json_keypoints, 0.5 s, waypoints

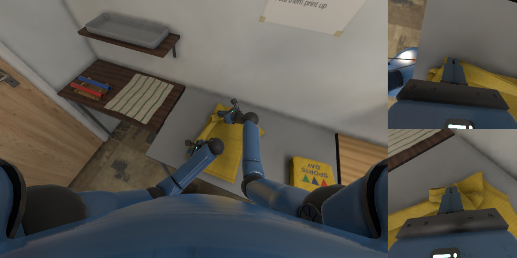R 635 -159 80, 60 53 -60, 66 -75 0, 4. L 395 20 48, 20 50 -84, 93 -38 0, 4. Base. Head 0 60. Camera 97 0 821, 50 0 -87, 0 -100 0
{"right": {"points": [562.6, -222.6, 152.1, 627.1, -150.4, 80.3, 642.8, -168.3, 80.3]}, "left": {"points": [370.5, -40.3, 148.4, 406.3, 15.5, 47.7, 383.7, 24.7, 47.7]}, "base": [0.0, 0.0, 0.000], "head": [0.000, 1.047]}

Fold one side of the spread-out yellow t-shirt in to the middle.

{"right": {"points": [583.7, -202.6, 195.2, 639.5, -128.7, 118.2, 654.1, -142.4, 118.2]}, "left": {"points": [376.0, -25.4, 157.6, 409.8, 23.9, 52.7, 386.0, 33.4, 52.6]}}
